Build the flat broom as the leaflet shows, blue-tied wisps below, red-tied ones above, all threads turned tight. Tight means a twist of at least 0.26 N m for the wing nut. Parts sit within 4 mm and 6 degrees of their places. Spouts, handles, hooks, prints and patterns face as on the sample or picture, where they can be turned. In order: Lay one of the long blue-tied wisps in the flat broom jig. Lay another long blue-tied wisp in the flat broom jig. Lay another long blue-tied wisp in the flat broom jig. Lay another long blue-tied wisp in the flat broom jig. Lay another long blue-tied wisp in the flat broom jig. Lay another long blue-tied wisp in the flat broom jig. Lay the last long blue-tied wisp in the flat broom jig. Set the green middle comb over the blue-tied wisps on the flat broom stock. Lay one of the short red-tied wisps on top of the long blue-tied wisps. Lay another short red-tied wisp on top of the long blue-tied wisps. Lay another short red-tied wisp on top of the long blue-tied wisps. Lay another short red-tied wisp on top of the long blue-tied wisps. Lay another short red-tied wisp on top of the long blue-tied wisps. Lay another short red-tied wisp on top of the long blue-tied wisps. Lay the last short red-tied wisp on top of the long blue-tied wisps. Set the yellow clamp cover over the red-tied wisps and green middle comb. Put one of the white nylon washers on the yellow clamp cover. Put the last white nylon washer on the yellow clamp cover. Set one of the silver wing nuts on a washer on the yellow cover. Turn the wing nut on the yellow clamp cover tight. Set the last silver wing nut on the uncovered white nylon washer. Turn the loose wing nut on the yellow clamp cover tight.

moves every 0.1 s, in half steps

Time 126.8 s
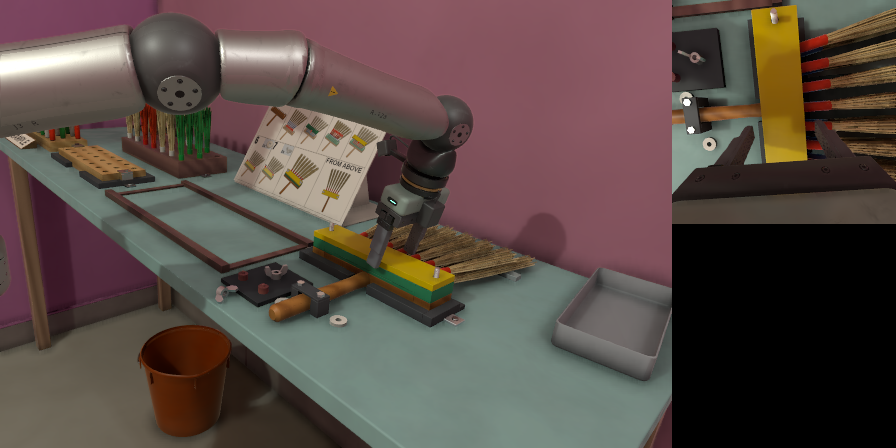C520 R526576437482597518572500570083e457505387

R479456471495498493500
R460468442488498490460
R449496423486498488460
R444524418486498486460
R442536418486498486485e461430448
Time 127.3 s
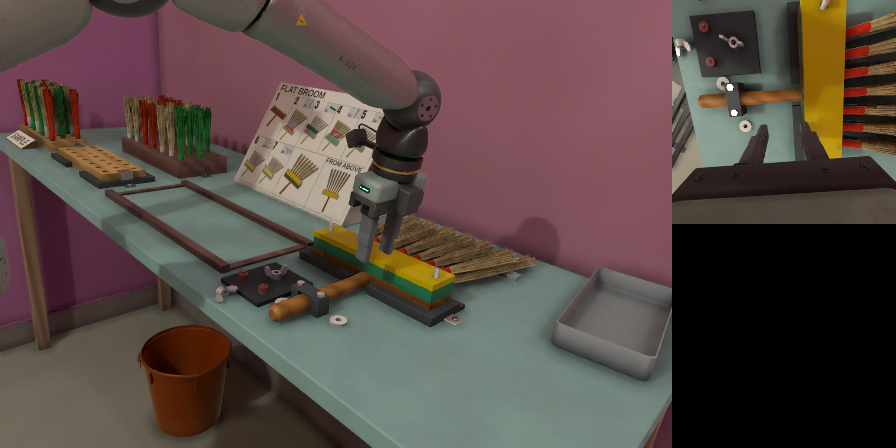C520 R516572421492599509571500571043e448481374

R443536422488498488500e465444459
R455534438490498491500
R471528458491498493500
R487516480
R495506495
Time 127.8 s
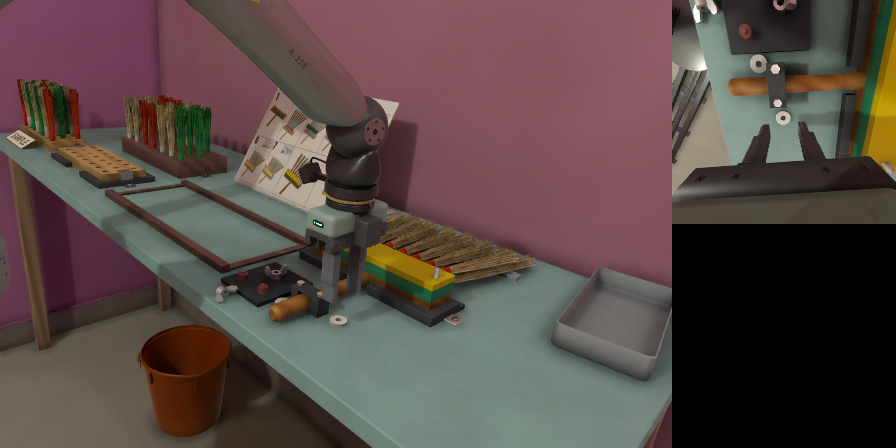C520 R506580407500600500569500572038e441471368

hold
hold
R500514500
R498528500
R498536500
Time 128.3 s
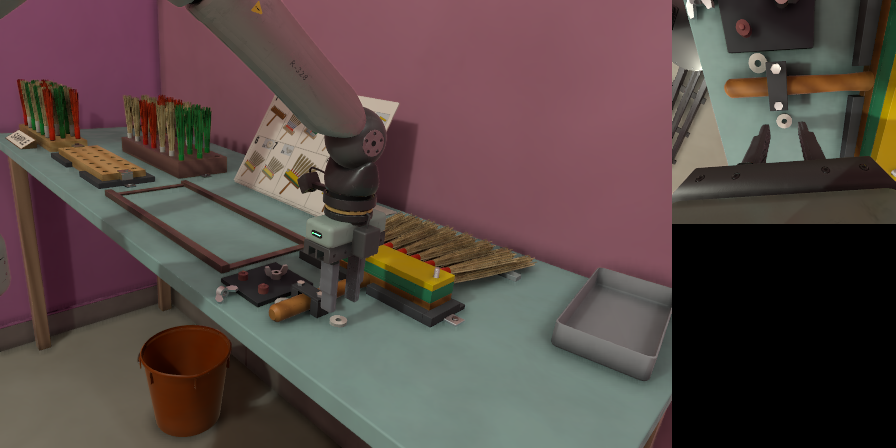C520 R506584407500600500569500572038e442473368

R498536502
R500532502
R500524500
R500512498
hold
